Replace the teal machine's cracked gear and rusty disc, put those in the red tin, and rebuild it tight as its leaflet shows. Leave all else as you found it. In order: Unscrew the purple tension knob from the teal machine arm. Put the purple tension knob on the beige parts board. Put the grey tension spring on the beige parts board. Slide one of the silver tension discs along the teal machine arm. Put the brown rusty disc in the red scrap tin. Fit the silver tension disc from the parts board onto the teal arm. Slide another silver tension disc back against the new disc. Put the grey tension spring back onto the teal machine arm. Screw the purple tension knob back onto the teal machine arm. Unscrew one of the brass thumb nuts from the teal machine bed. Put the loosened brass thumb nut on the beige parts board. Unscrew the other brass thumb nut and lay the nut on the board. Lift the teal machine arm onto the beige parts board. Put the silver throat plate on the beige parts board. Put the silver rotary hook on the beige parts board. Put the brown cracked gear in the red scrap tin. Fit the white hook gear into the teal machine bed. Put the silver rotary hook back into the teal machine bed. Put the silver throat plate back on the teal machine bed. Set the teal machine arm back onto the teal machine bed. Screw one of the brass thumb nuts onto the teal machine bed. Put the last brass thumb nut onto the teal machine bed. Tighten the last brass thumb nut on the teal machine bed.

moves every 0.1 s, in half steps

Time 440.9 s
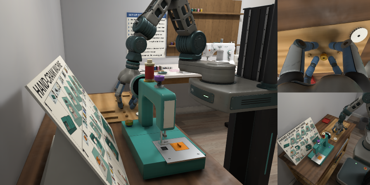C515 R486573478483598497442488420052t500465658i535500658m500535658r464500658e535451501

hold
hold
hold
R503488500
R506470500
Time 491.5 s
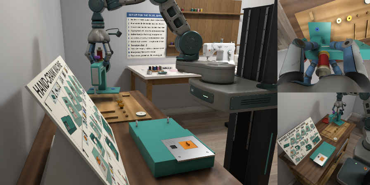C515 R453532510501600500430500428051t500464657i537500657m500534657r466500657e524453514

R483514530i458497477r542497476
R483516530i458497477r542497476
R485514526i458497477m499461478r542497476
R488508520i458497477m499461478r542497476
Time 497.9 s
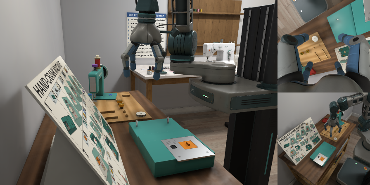C515 R506529434496600509417501445120t500430657i569500658m500569657r431500657e544443490

R548498399501512502500
R547496395503510503500
R547498395504510502500
R548502399504510502500
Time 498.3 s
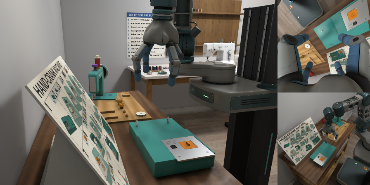C515 R516529412495599512412502452120t500430657i569500658m500569657r431500657e542446473

R544512400503510503500
R541528403503510503500
R538540405501510502500
R535552408501510502500
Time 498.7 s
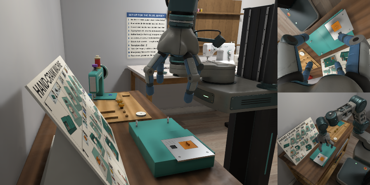C515 R523534394495599514409501458120t500430657i569500658m500569657r431500657e542451452

R533558409503510503500
R533562409503510503500
R533562409503510503500e515558406
R532562410501510502500
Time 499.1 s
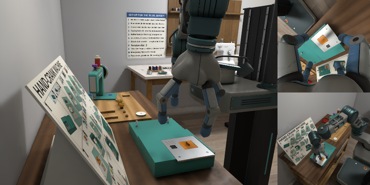C515 R531548372494598519406501466120t500430657i569500658m500569657r431500657e545462430

R531560413501510502500
R525550427500508503500
R517536446500506503500
R508518472
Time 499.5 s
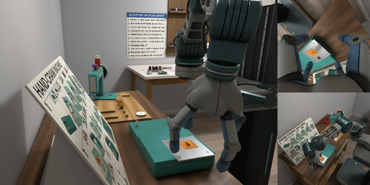C515 R536558358494598521404500472120t500430657i569500658m500569657r431500657e548473414

R502506490
hold
hold
R498500501500500500500
hold
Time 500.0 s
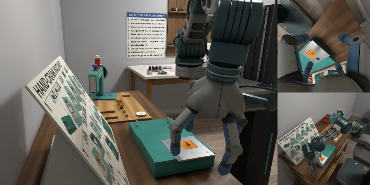C515 R536558358494598520404500472120t500430657i569500658m500569657r431500657e549473413

Rt500498501i507500500m500503501r493500500
Rt500491502i524500498m500510502r476500498
Rt500484501i539500491m500518501r461500491
Rt500484500i545500483m500520499r455500483
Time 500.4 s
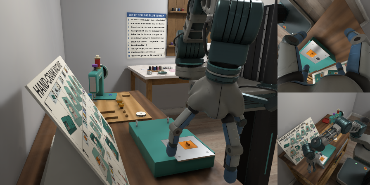C515 R536558358494598520404500472145t500418659i597500654m500582659r403500654e549473413

Rt500485499i533500483m500515499r466500483
hold
Rt500496499i508500493
Rm500501500r497500497
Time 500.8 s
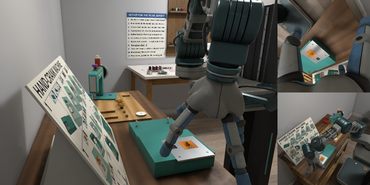C515 R536558358494598520404500472161t500407658i622500640m500593658r377500639e549473413

Rt500503500m500497500
R500506500t500512500m500488500
R498514501
R498520501t500510499m500489499
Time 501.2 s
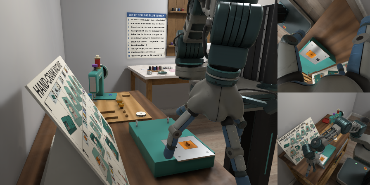C515 R536560358494598520404500472146t500418658i624500639m500583658r376500638e549474413

R498522501t500510499m500490499
R498520501t500511500m500489500
R498520501t500512500m500488500
R498520501t500513500m500488500
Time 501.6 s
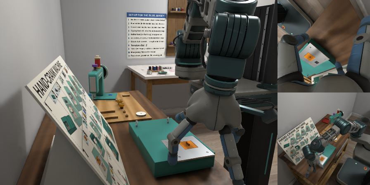C515 R536564358494598520404500472120t500431657i624500639m500570658r376500638e548476412

R498520501t500512500m500488500
R501520502t500512500m500488500
R501520502t500505500m500490500
R498520501t500504500m500495500
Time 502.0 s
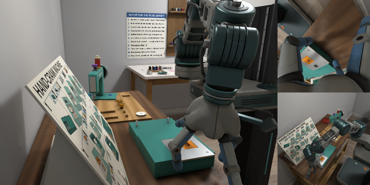C515 R536569358494598520404500472095t500443657i624500639m500557658r376500638e548478411

R497520503500502500500
R498516507t500507499i499500501m500492499r501500501
R496508511t500502500i500500499m500497500r500500499
R496502517t500499500i501500499m500499500
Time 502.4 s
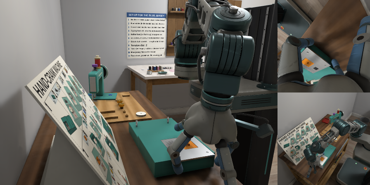C515 R535572360494598520404500473086t500448657i623500639m500552657r377500639e547478412

R494500518t500497500i501500499r499500499
R498500513
hold
hold
hold
